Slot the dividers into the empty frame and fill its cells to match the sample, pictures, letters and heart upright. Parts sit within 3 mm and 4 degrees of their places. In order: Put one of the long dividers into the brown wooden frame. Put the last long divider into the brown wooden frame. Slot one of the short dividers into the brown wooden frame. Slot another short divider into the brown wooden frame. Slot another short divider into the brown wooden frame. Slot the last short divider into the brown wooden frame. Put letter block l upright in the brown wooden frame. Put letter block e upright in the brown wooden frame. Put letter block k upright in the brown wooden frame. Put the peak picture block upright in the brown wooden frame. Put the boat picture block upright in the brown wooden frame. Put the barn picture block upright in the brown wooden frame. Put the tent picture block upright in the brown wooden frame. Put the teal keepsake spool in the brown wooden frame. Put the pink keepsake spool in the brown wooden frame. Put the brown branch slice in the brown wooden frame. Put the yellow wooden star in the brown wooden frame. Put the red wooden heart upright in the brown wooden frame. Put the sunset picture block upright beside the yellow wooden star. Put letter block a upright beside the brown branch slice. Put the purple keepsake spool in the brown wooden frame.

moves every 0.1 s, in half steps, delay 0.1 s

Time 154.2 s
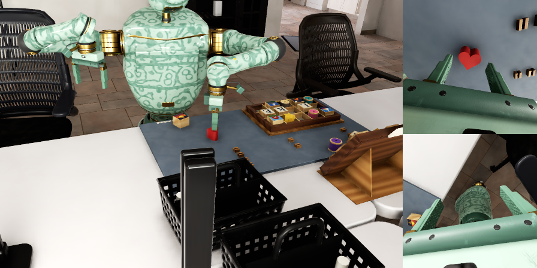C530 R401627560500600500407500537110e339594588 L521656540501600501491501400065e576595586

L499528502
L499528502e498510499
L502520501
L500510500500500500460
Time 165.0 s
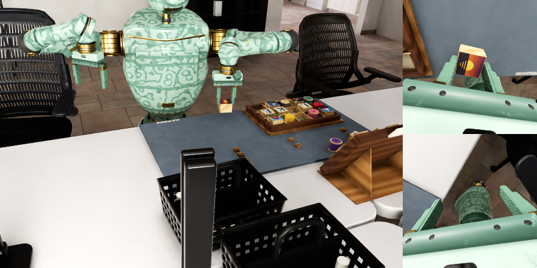C530 R401627560500600500407500537110e339595587 L538646569500600500404500472047e597592615

L629500513501416498500
L628502514501416498500
L628504514502414497500
L629504513500414496500
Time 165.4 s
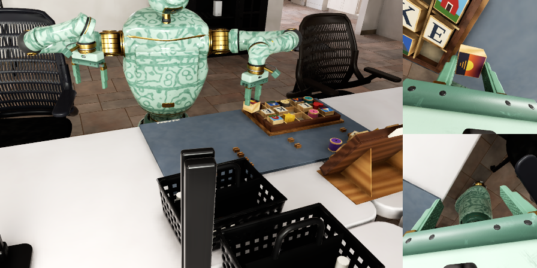C530 R401627560500600500407500537110e339595587 L562646571499600500431500427047e602595630

L629506513499416497500
L631508514501416498500
L628508514501418498500
L617508512501426498500
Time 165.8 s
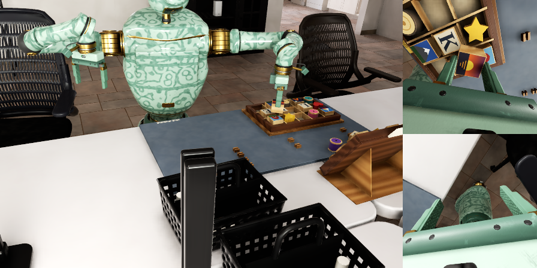C530 R401627560500600500407500537110e339595587 L588647573499600501486500401047e604600643

L603508513499438497500
L575506509499456497500
L548504506499472497500
L522500502501486498500
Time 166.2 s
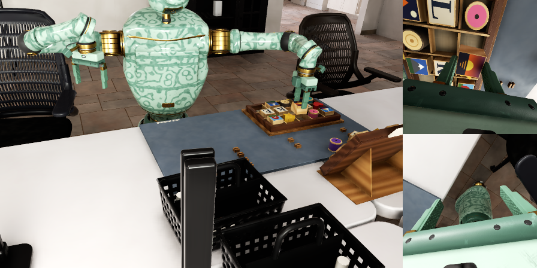C530 R401627560500600500407500537110e339595587 L609649575499600501531501405047e604602647

hold
hold
hold
L498512503
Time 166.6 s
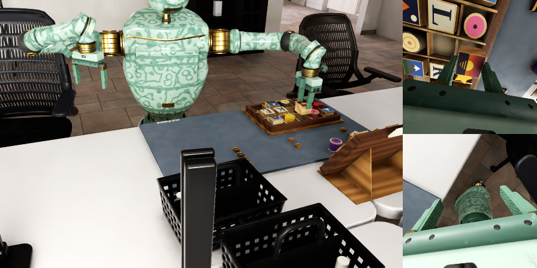C530 R401627560500600500407500537110e339595587 L612649576500600501537501407047e604602646

L497526505
L498538503
L498542503
L499538502
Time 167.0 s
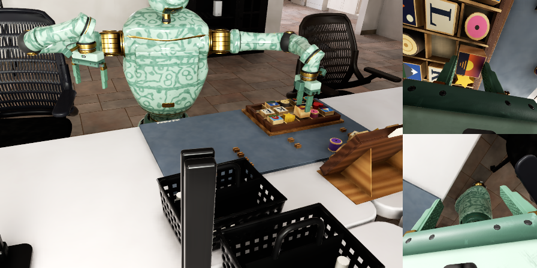C530 R401627560500600500407500537110e339595587 L612654576500600501537501407047e604602647

L499526502
L499514502
L499506502499500502510
L500502500500500500504
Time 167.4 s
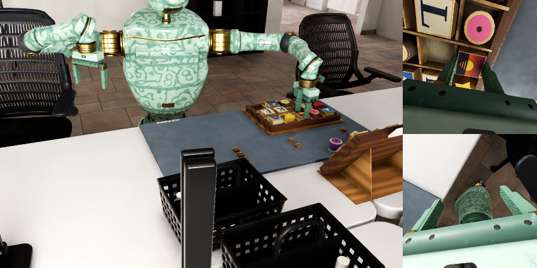C530 R401627560500600500407500537110e339595587 L612660576500600501537501407047e604603647

hold
hold
hold
hold
L499482502
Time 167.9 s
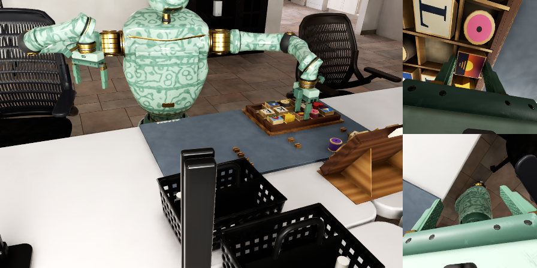C530 R401627560500600500407500537110e339595587 L612661576500600501537501407051e604603647

L499462502
L499446502
L502444501
L502456501
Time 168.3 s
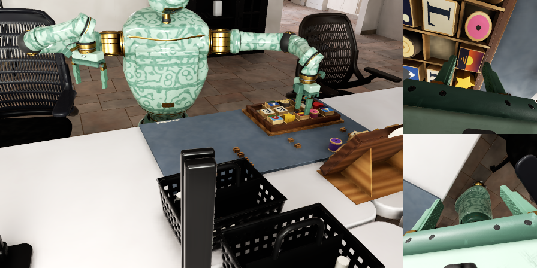C530 R401627560500600500407500537110e339595587 L611654576500600501536501407051e604602648

L500472500
hold
L500496500
hold
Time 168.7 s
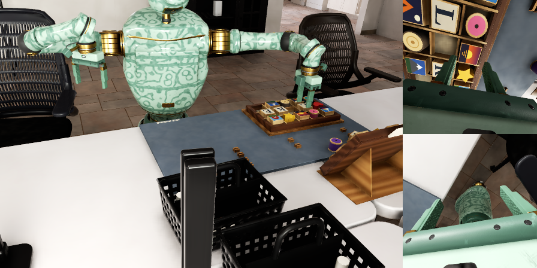C530 R401627560500600500407500537110e339595587 L612647576500600501536501407051e604602647

L499498502
hold
B500505500
B500514500
B499525500
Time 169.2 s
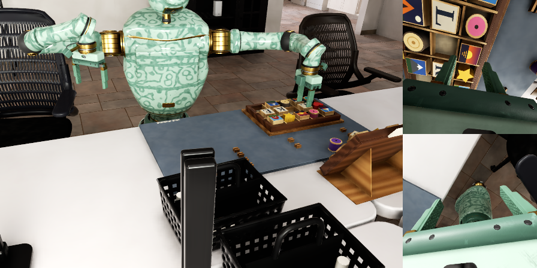C530 R402627560500600500407500537110e340595587 L613647576500600501536501407051e605602647

B499535500
B500543500
B500549501
B499555501
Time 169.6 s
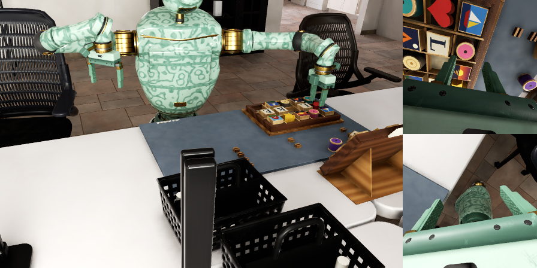C530 R418627563500600500407500537110e353595590 L628647579500600501536501407051e619602650

B499559500
B499560500
B499560501
B500558501
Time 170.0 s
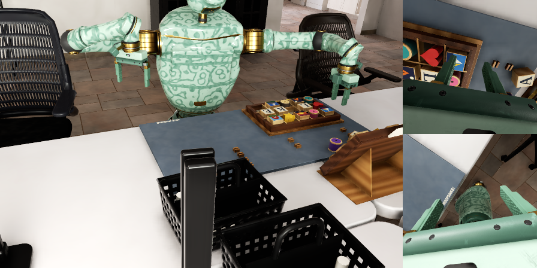C530 R446627568500600500407500537110e384595595 L656647585500600501537501407051e649602655

B500554500
B499548500
B499541500
B500532501
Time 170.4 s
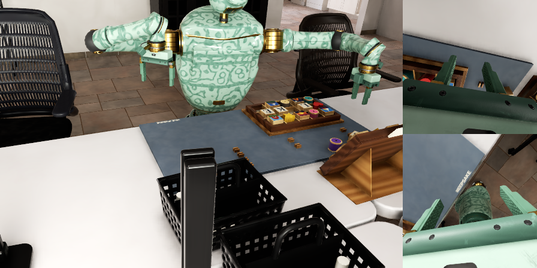C530 R465627571500600500407500537110e400595598 L675648588500600501537501407051e665602658

B500522501
B500512500
hold
hold
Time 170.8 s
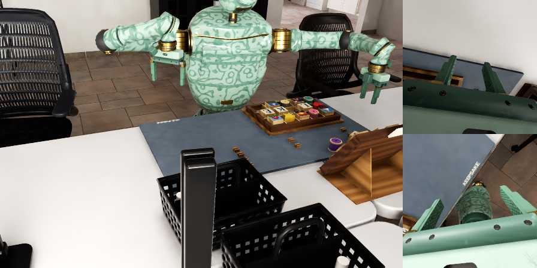C530 R473627572500600500407500537110e410595599 L683647589500600501537501407051e675602660

hold
hold
L493498489500508500500
L484498469500518500515
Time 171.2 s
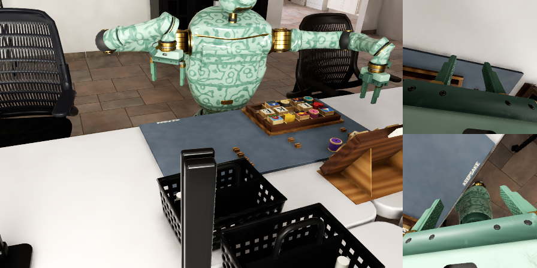C530 R473627572500600500407500537110e410595599 L683647589500600501536501407051e675602660

L469500440500534500500
L456502416500550500500
L445506395499566502500
L440512385499576502500
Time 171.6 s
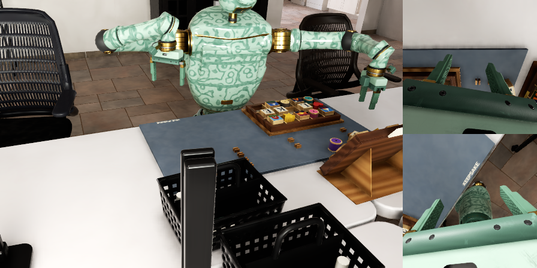C530 R473627572500600500407500537110e410595599 L675648575500600501508501400066e674599649

L438520381499580502500
L440526382497580501500
L444528389497572501500e449512393
L450526403497560501500e446512405
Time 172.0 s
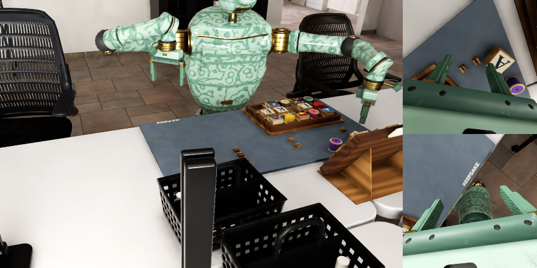C530 R473627572500600500407500537110e410595599 L663652550499600502452501412066e667600624

L462520429498542499500
L477512455498524499500
L491504480497512501500
L499500494
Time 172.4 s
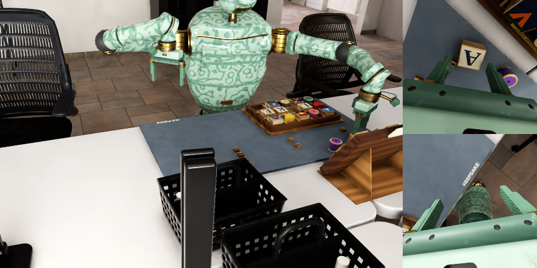C530 R473627572500600500407500537110e410595599 L655656536499600502430501428066e657602608

L502500501498500499500
hold
hold
L502508501
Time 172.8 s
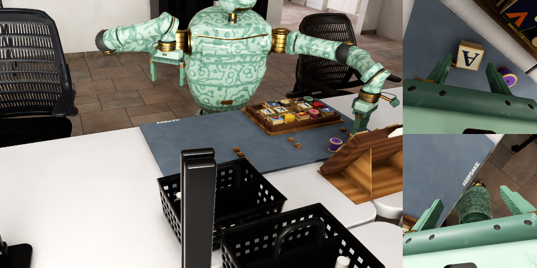C530 R472627572500600500407500537110e410595599 L655656536499600501430500429066e657603608

L502518501
L502524501
L502524501
L502516501498498499500
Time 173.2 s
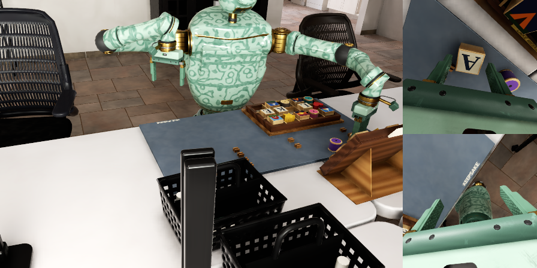C530 R473627572500600500407500537110e410595599 L656660536499600501430500429066e657604608

L501510503498498499460
L499502502500500500460
L500500500500500500460
L500498500500500500490
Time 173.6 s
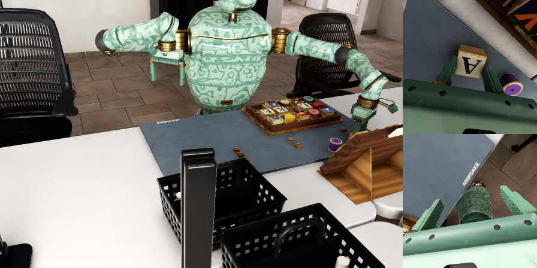C530 R473627572500600500407500537110e410595599 L656662536500600501430501428047e657606608

L499494502500500500490
L499478502500500500490
L498458503500496500500
L491440511500484500500
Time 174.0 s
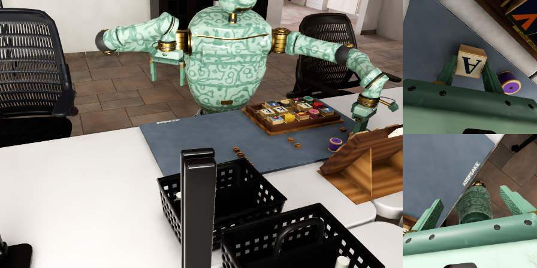C530 R473627572500600500407500537110e410595599 L656659536500600501431500428047e657605608

L482430522500466500500
L468446536500442500500
L456470551502420501500e523464538
L444484564502408501500e525464544
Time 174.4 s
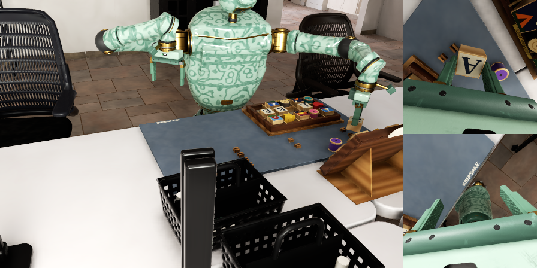C530 R472627572500600500407500537110e410595599 L651648542500600500457500410047e660598612

L435486573502402501500
L429490579503400502500
L429492579502400504500
L429496579503400502500
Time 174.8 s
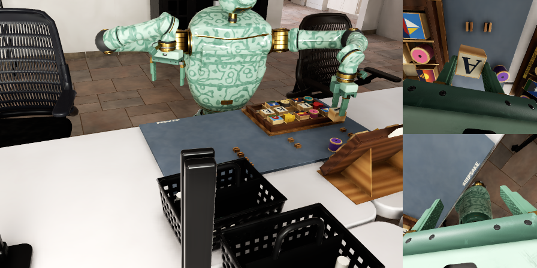C530 R473627572500600500407500537110e410595599 L638646556500600500526500404047e665592622

L428500580503400502500
L428502580503400502500e504470524
L429504579502400501500
L431508577502400501500
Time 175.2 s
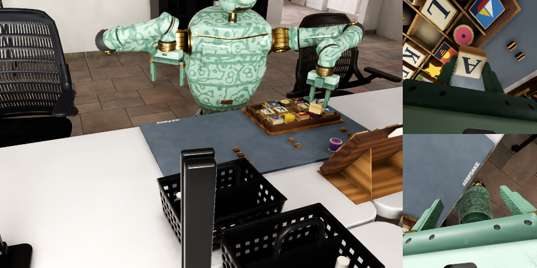C530 R473627572500600500407500537110e410595599 L623646573500600500584500446047e667586629

L433512573503402502500
L441510564503406502500
L452508555502416501500
L467506538502440501500
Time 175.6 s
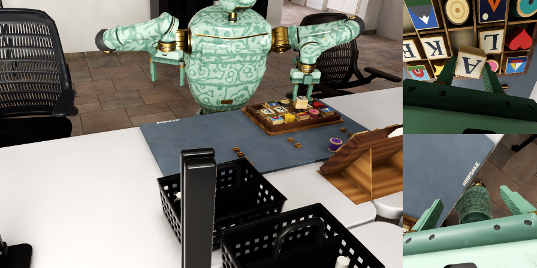C530 R473627572500600500407500537110e410594600 L610648587500600501599499513047e666581630

L481504523502462501500e499500497
L491500511501482503500
L497500505
hold
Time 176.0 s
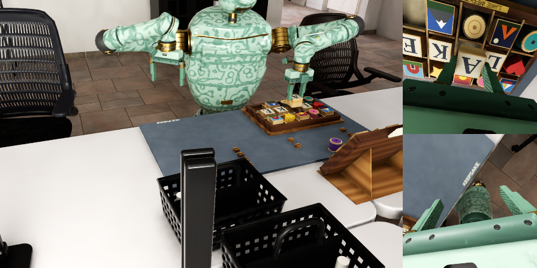C530 R473627572500600500407500537110e410595599 L607649591499600501593500536047e666580630

hold
L498512496501498498500
L497526493499498497500
L497538493
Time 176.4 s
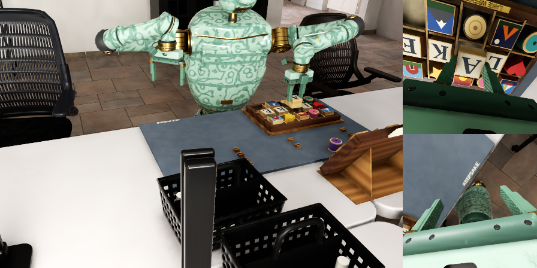C530 R472627572500600500407500537110e410595599 L606652590500600502593499537047e665581628

L498542496
L498536499
L497526501
L499514502
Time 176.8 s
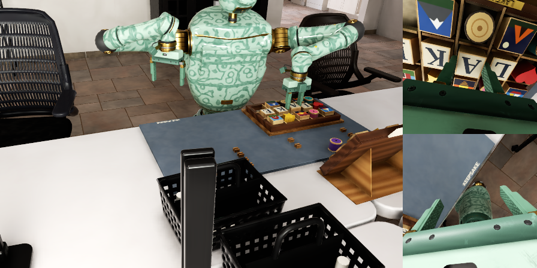C530 R473627572500600500407500537110e410595599 L606659589501600501593499537047e665584625

L500506500500500500510
L500502500500498500504
hold
L501500503500500500500
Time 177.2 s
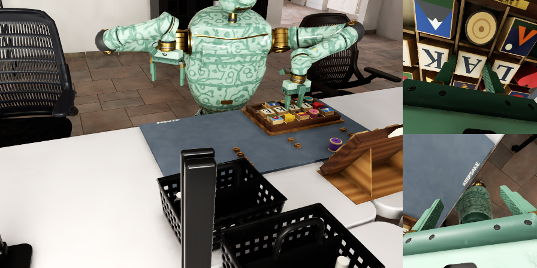C530 R473627572500600500407500537110e410595599 L606660589501600501593499538051e665585624

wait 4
L500498500
hold
hold
hold
L499482502
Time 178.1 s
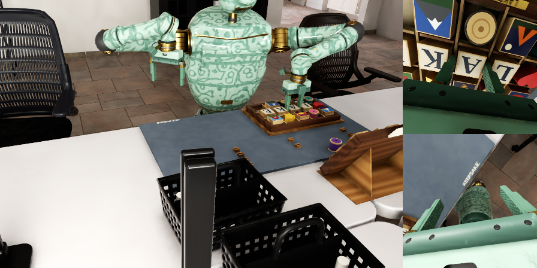C530 R473627572500600500407500537110e410595599 L606660589501600501593499537051e665585624

L500468500
L505470489
L511482471500500500511
L522488443
